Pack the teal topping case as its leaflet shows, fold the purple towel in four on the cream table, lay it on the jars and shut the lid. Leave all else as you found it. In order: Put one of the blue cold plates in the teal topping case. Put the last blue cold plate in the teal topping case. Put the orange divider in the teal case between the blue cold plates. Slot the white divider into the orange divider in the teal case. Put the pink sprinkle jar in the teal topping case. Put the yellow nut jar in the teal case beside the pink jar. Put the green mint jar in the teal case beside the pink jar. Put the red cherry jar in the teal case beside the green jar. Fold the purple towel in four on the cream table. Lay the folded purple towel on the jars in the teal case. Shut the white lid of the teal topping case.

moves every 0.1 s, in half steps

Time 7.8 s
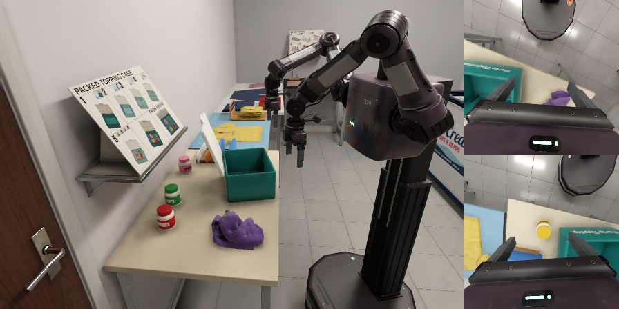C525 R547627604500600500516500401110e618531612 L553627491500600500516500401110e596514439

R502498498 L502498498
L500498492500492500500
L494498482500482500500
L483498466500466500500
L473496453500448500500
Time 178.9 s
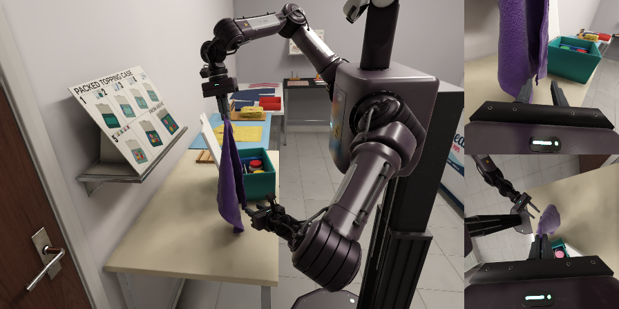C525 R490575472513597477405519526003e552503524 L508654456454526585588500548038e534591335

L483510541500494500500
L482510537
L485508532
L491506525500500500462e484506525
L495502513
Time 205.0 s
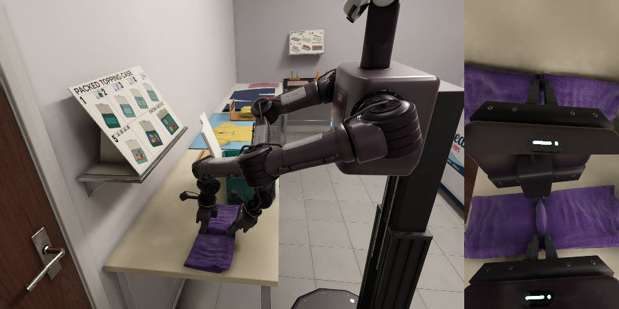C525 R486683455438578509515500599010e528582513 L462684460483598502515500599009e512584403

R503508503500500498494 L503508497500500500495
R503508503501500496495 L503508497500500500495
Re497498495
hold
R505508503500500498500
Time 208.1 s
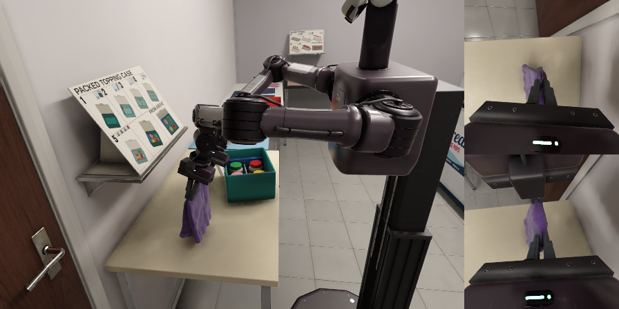C525 R463634468458575449409470530007e544547548 L456635445467594492409471530008e505547385

R494522499504468509500 L518518492502466511500e501508516
R520530494502482511500 L531530490502482511500e501502504
R543532491 L548534488503492507500e500498498
R557530492501498504500 L560530488e499504494
R568536490 L568534488502498502500e497516493
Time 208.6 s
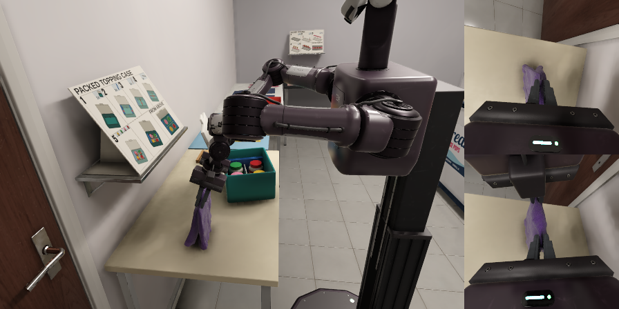C525 R469642467462573443408464515007e545551549 L465643443462592488408464515008e505547386

R572540489503500505500e522538523 L570542486501498504500e497524493
R570544488503500507500 L568544486500498508500e498526500
R568546488502500509500 L568546486500498508500e498526508
R568546488502500511500e525546518 L568546488502498511500
R568548490502500511500e527552516 L568548486502500511500
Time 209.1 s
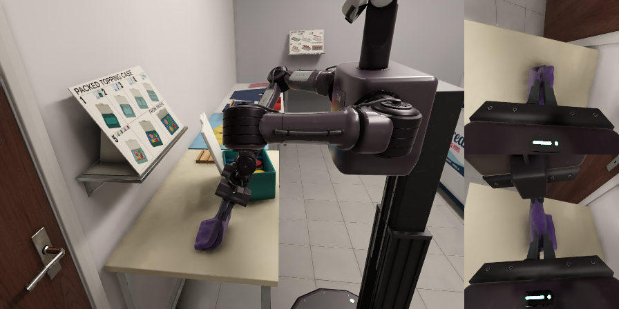C525 R487654464457571444411458515007e551561555 L484655440456589489410458514008e504553386

R568550490502500511500e521546509 L566550488502500511500
R564552489503500513500 L562552489501498513500
R557558490503500513500 L558558488503498513500
R551562492503500513500 L554560489503500513500
R546562494503500513500 L547560492501500513500
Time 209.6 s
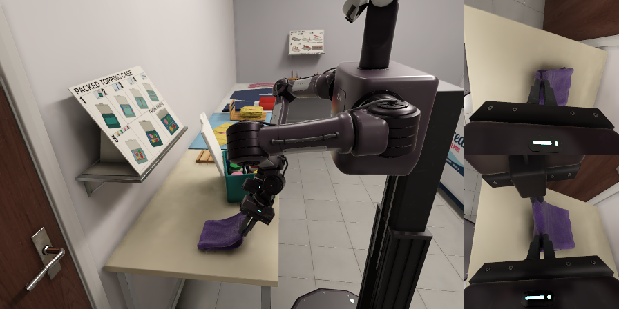C525 R502668462451568445415449514007e556574556 L499669437448585490415450513008e506566394

R541556492501500513500 L539558492501500513500
R530544494502500509500 L528544494502500511500
R517528496501500506527 L518526494501500506526
R507512497 L509512496
hold
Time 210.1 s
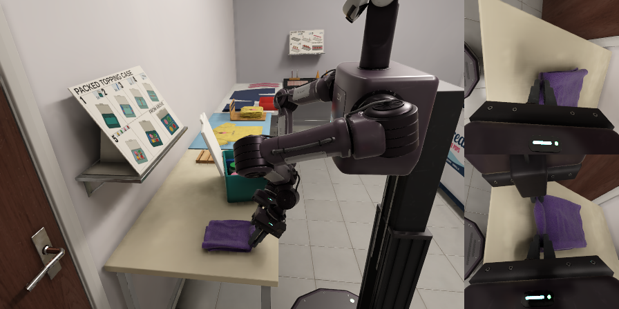C525 R510680461445564446419443514007e556583553 L507681436442581491419443513008e509577400

hold
hold
R502498498
hold
hold
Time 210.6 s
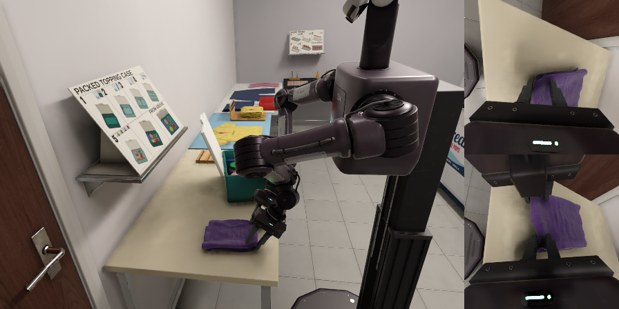C525 R510680461445564446419443514018e557583553 L507681436442581491419443513034e509577401

hold
hold
R502498498 L503496497
R511490506 L509488498
R521482517500500498500 L515480499e498490508
R528468524493508492500 L523466499e495474515
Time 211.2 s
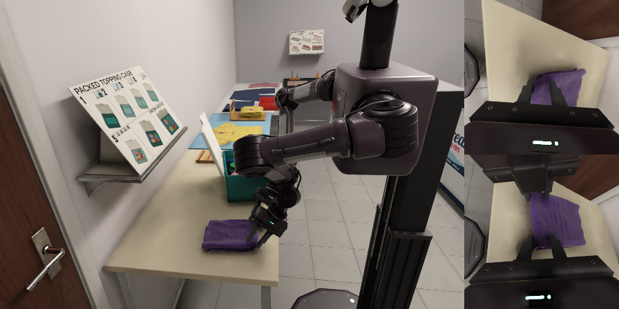C525 R512678463446564446419443514034e559581555 L508679436442581491419443513034e509576401

R529458527484518480500e555476540 L525454489501500496500e494464501
R519458516475530464500 L508454465503502488500
R507468504468540448500 L486458440502502482500
R496472491468542440500 L469460418503500476500
R494474489471540436500 L462462410504502474500
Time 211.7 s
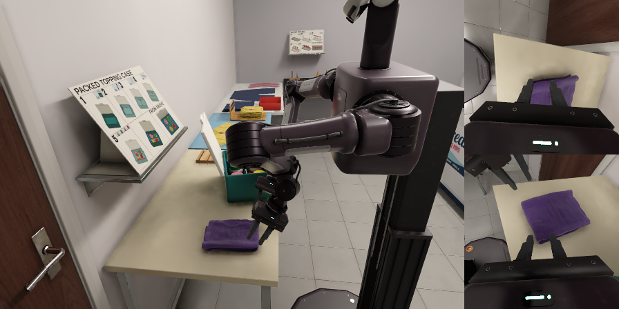C525 R516669466455570445414483548034e568575562 L507667425452588493412454513034e505561383

R492474488473542435500 L462460410504502472500e527424334
R495474487475542433500 L466458413504502472500e551444337
R493474486480542432500 L467458413504504472500e571478341
R489476483484546433500 L466458411504504472500e581504360
R486478479492550435500 L462458408502502472500e576506396
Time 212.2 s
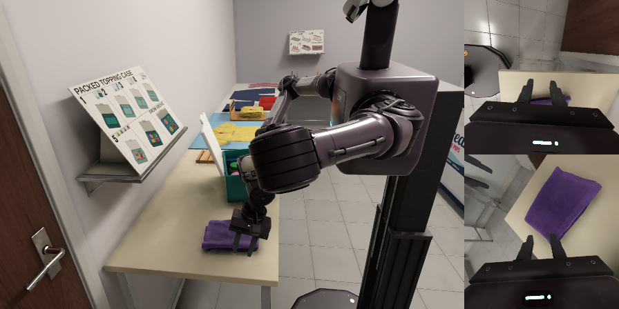C525 R513662463477578442443537573034e561570560 L498657403474597497404475514034e519550339

R484478478497552436500 L462460410502502472500e559492433
R481480475506558444500 L466462419504502474500e541484462
R481486475513562450500 L473466433503502478500
R483490482519566457500e438494448 L481474453501500486500
R490496490524568462500e442494447 L492486472500500492500
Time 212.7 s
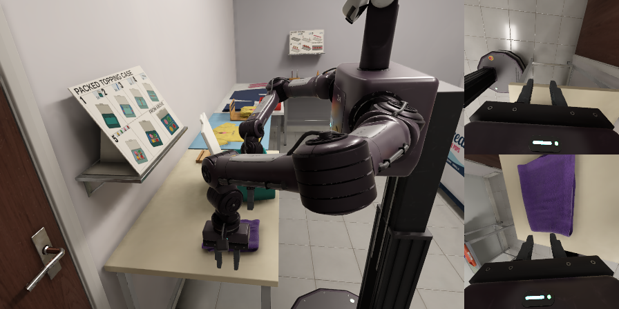C525 R508658457493589456520545587034e546570549 L488647381498600500401498515034e531548327

R493498492526570467500e444498439 L499492487
R495500493527572469500
R496500491528574475500
R496500491529574480500e450494426
R496502491526576483500e456488427
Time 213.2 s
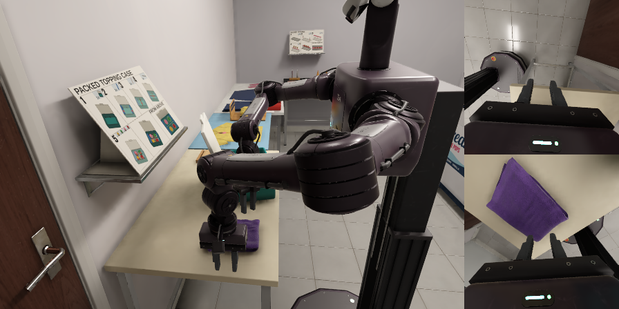C525 R506658454497599483580512559034e532569532 L488646379500600500401500516034e531547327

R496502491523578487500e461478426
R496502489519580490500e469470436
R496500489513578495500e477470446
R498500491509562498500e486478462
R499500494504542499500e490484471
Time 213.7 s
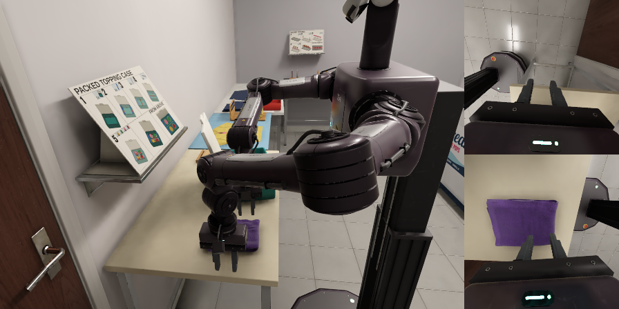C525 R504658451500600500600500494034e524563516 L488646379500600500401500516034e531547327

R500500498500522500500
hold
hold
R502498500500500500500
hold
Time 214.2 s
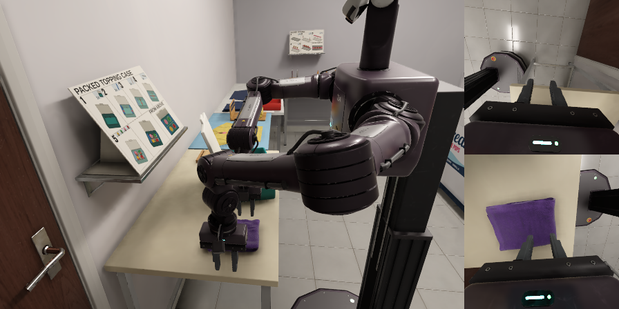C525 R503658450501600500599499484034e524562515 L488646379500600500401500516034e531547327

hold
R504500501
L502498502
R503500503 L501500504
R503500505
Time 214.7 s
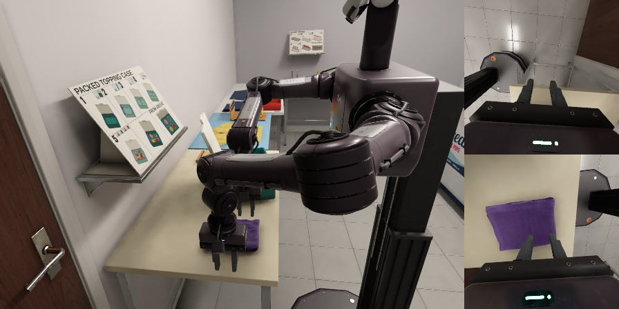C525 R504659450501600500599499484034e524562515 L487646379500600500401500516034e531547327

hold
hold
hold
R506510499501500506510
R510522500501498515500
R516538499503496523500
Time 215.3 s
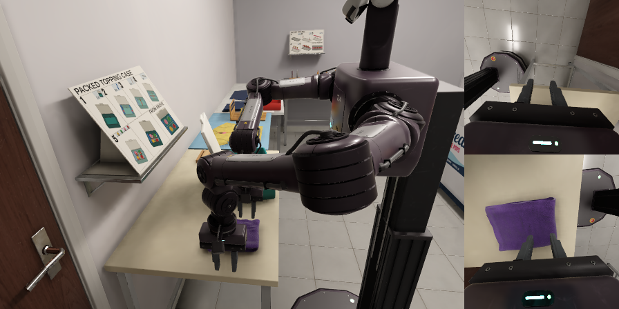C525 R504661450496600501599504485034e524563515 L487646379500600500401500516034e531547327

R523550499504496529500
R525554497503496533500e500528482
R523552499503498531500e499528475
R516544499503498523500e499526475 L502498500
R510538500501498515500
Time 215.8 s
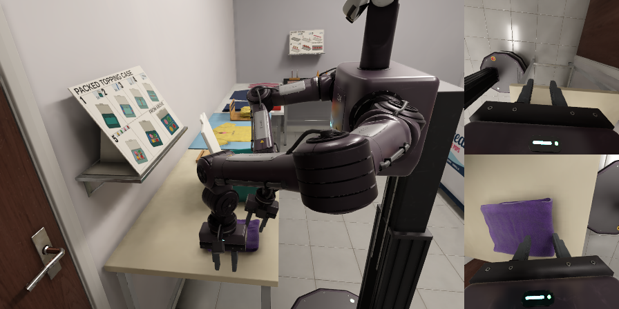C525 R510675449469595504594531488044e524570510 L487646379500600500401500516034e531547327

R506534501500500508500
R503530503
R504526501
R500520500
R502512500
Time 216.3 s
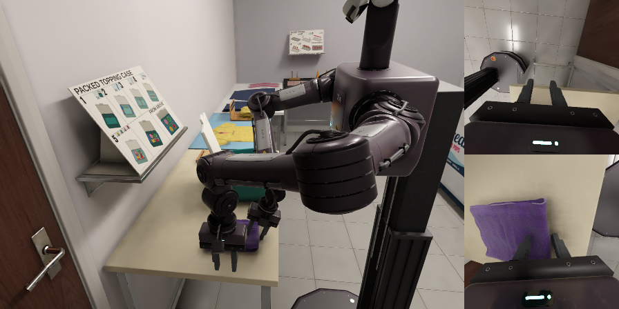C525 R510683449466594504593534488044e525576508 L487646379500600500401500516034e531547327

hold
R502504502500500500460
R502504502500500500460
R502504502500500500460
hold
R502502502500500502461
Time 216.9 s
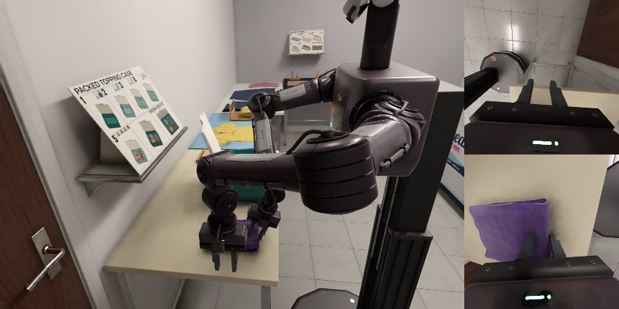C525 R510684449466594504593534488025e525576508 L487646379500600500401500516034e531547327

hold
hold
R504504501
hold
hold
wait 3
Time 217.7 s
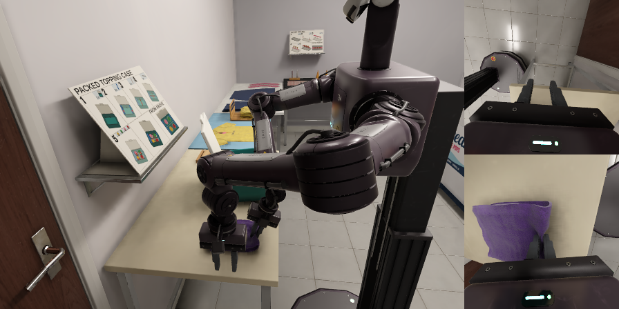C525 R510683449465594504593535489008e525576508 L487646379500600500401500516034e531547327

R500492500
R494476501
R487456503500498498500
R479434504e493456515
R474424505500496500500e493444515
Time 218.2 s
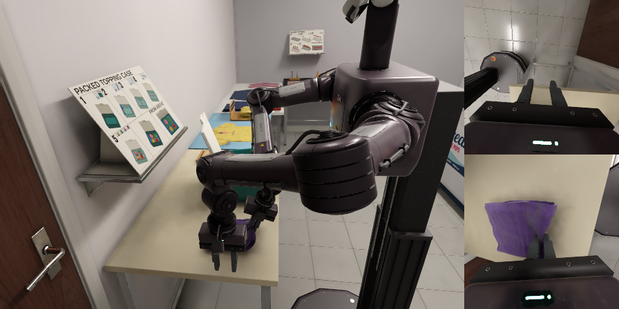C525 R507674449466594504593534489008e524570511 L487646379500600500401500516034e531547327

R472424504500492498500
R471424502500486498500
R469422502501480496500
R465420501501472494500
R459416501501464494500
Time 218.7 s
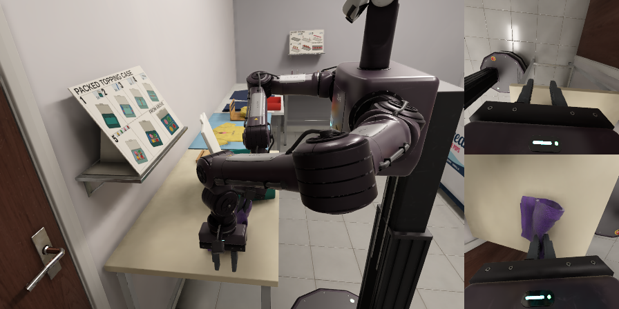C525 R498653450469595499595531504007e524556517 L487646379500600500401500516034e531547327

R455414501501456494500
R455416499502450492500e511442515
R456418497504448491500
R455420499504446491500
R457426499506446491500
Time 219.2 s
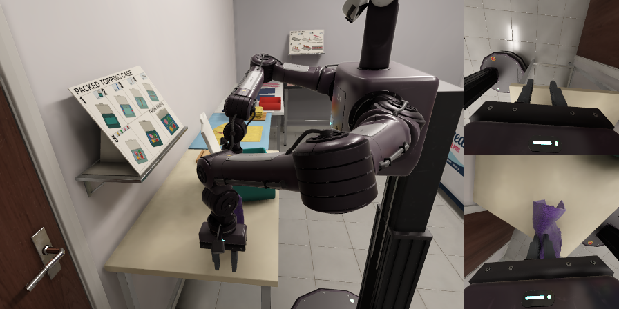C525 R485631449480597490586523546007e527541521 L487646379500600500401500516034e531547327

R459432501506446493500
R461438502507444495500
R463444502509444496500
R465446503509446496500
R465446503510446494500
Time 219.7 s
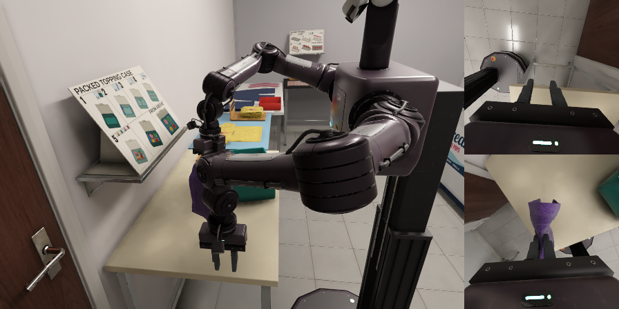C525 R473614449492599489553514583007e528530512 L487646379500600500401500516034e531547327

R462448504510446494500e502464423
R465448503509448496500
R473456502507458497500
R483470503504470499500
R495486505502484500500
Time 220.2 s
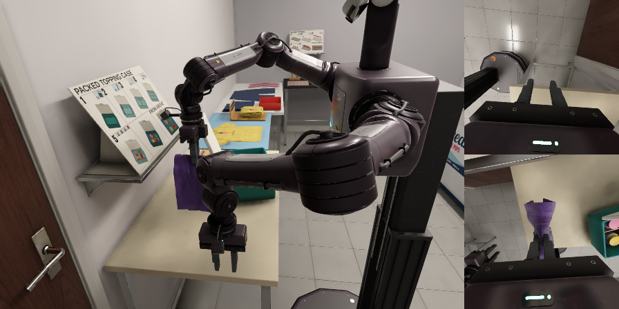C525 R464603449499600494519506598007e529523494 L487646379500600500401500516034e531547327

R501496506
R505500505500496500500
hold
hold
hold
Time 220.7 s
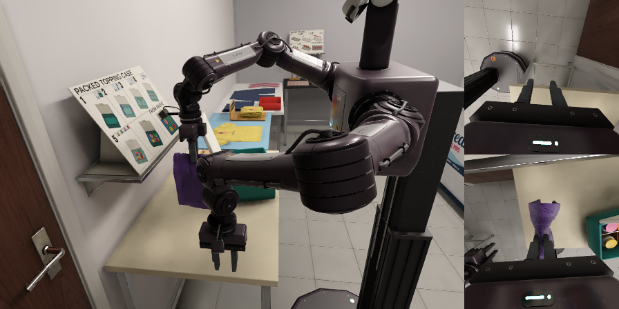C525 R464602450499600495514505599007e529523494 L487646379500600500401500516034e531547327

hold
hold
hold
B498497501
B494490504
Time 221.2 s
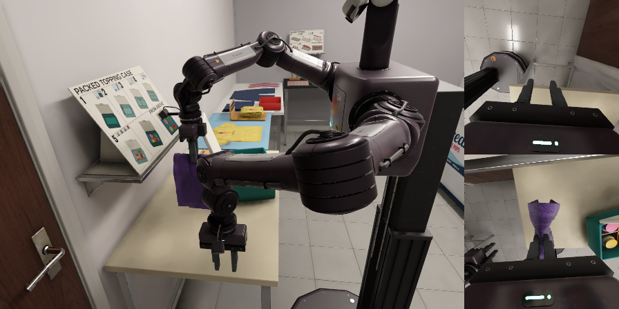C525 R464602450500600495514505599007e529523494 L488646379500600500401500516034e531547328

B490481508
R509496508 B485472511
B480463514
B476456516
B473451519
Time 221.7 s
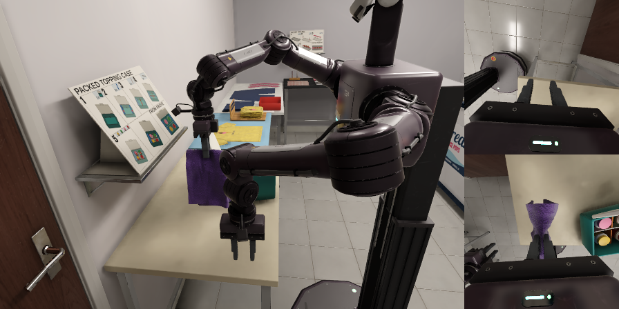C525 R475602459500600495510505599007e538523507 L502646390500600500401500511034e547547340

B471447521
B470443522
B469441523
B469441523
B469442523
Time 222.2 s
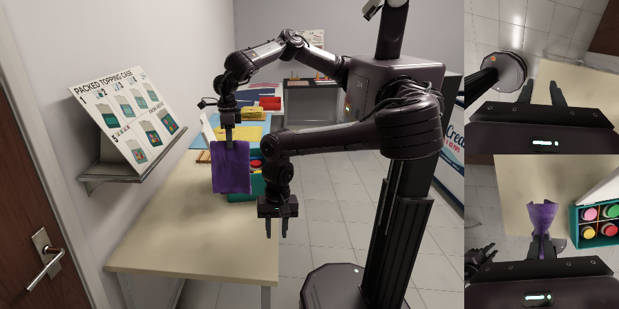C525 R494602476500600495501505600007e553523529 L527646410500600500400500502034e576547364

B470445522
B472449520
B476454518
B479460515
B482468513
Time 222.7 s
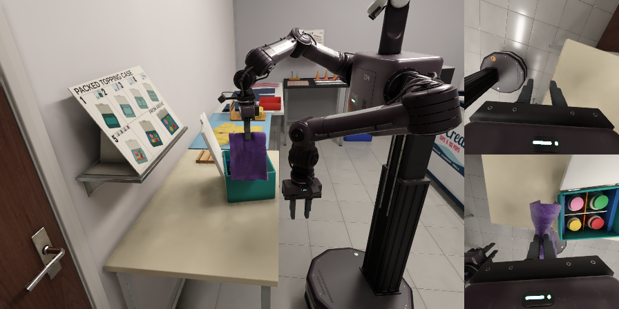C525 R510602493500600495494505600007e564523549 L547646429500600500400500495034e600547387

B487476509
B492485506
B496494503
hold
hold
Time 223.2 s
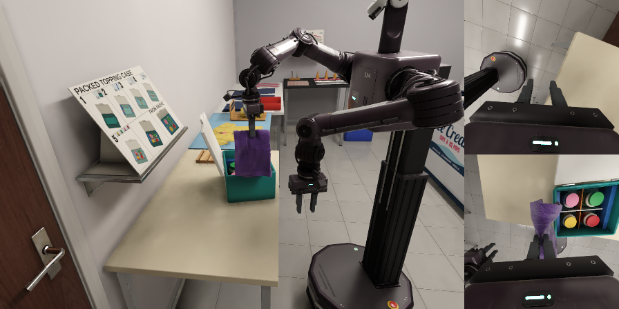C525 R513602498501600495492505600007e567523554 L552646435500600500400500493034e606547393

hold
hold
hold
hold
L502498502
